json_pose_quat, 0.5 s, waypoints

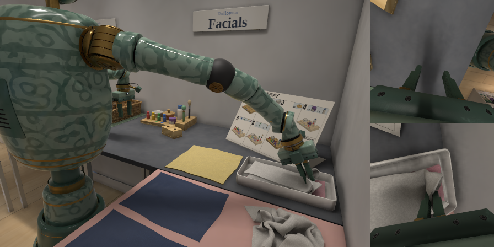R 344 -796 48, -2 -50 -87, -1 -87 50, 7. L 383 55 142, 1 1 -100, -100 0 -1, 50. Base. Camera -417 -748 448, 83 47 -31, 49 -87 1
{"right": {"position": [0.344, -0.796, 0.048], "rotation": [0.259, 0.966, -0.005, -0.007], "gripper": 0.007}, "left": {"position": [0.383, 0.055, 0.142], "rotation": [0.005, -0.706, 0.708, 0.001], "gripper": 0.050}, "base": [0.000, 0.000, 0.000]}

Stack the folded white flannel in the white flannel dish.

{"right": {"position": [0.344, -0.801, 0.048], "rotation": [0.263, 0.965, -0.005, -0.006], "gripper": 0.034}}
